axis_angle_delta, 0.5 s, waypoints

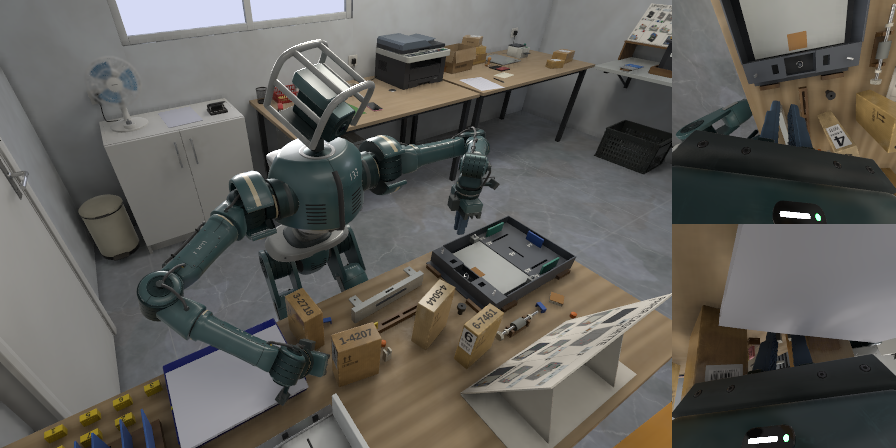R 355 -203 822, -43 48 -76, -74 -68 -1, 19. L 303 317 990, 0 1 -100, 92 -39 0, 13. Base. Camera 871 -421 1673, -69 39 -61, 50 86 -2

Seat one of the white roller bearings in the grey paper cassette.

right position: -0.6 3.2 11.1; rotation: -0.11 -0.15 0.98 4.7; gripper: 0.0
left position: 0.0 0.0 0.0
base: 0.0 0.0 0.0
